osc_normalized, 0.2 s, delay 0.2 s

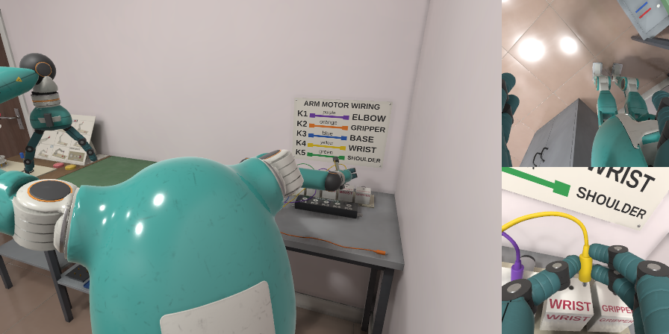R 371 -766 951, 54 -81 -23, -71 -59 39, 6, tips 0 -12 145, 12 11 146, -12 11 146. L 366 244 1179, 0 0 -100, 0 -100 0, 126, tips 0 75 145, 12 -74 147, -12 -74 147. Base. Camera -541 104 1453, 85 -39 -36, -42 -91 -1

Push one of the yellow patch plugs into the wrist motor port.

[0.020, -0.039, -0.029, 0.005, -0.206, 0.082, 1.00, 0.000, 0.000, 0.000, 0.000, 0.000, 0.000, 0.000, 0.000, 0.000, 0.000, 0.000, 0.000, 0.000, 0.000, 0.000, -1.00, 0.000, 0.000, 0.000, 0.000, 0.000, 0.000, 0.000, 0.000, 0.000, 0.000, 0.000, 0.000]
